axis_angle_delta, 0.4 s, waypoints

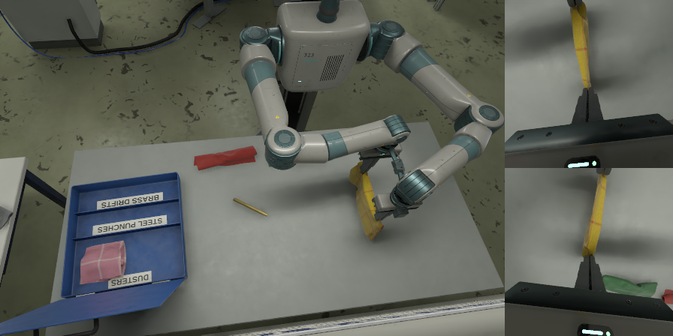R 477 134 1037, -1 2 -100, 0 -100 -2, 2. L 663 133 1037, 1 3 -100, 0 100 3, 2. Base. Camera 939 -376 2045, -45 8 -89, 12 99 4

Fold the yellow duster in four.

right position: 0.0 3.6 0.4; rotation: -0.99 -0.17 -0.01 0.9; gripper: 0.0
left position: 0.0 3.6 0.6; rotation: -1.00 -0.07 -0.03 1.2; gripper: 0.0
base: 0.0 0.0 0.0
